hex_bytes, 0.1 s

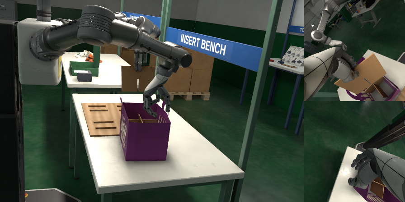R 74 377 1108, 42 91 2, -91 42 -4, 36, tips 14 25 134, 26 77 135, 7 77 135, -11 43 71. L -38 280 1452, 8 100 -1, 2 1 100, 0, tips 17 -42 133, 25 -58 135, 7 -57 134, -11 -47 60. Base. Camera 689, 3 29 96, 99 -10 0

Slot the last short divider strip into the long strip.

800800800800800800A6E80080080080080080080080080080080080077E6EA80D84282A773FFF800800800800800800800800800800800800800800800
